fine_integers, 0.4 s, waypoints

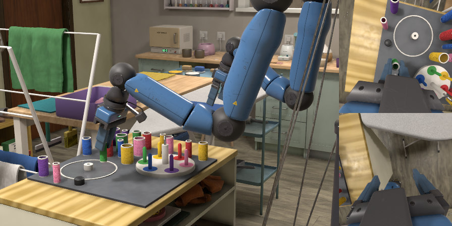R 474 -312 143, 35 -1 -94, -1 -100 0, 94. L 540 334 131, 34 0 -94, 0 -100 0, 21. Base. Camera -384 1543 604, 48 -84 -24, -87 -50 -1
47395,-31219,14309,30882,-153,5503,9400,53958,33409,13143,-30897,-17,-5470,2077,0,0,0

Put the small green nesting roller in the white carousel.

47395,-31231,14312,30887,-151,5508,9400,51809,17802,15315,-30950,2,-5434,1763,-14,-8,2
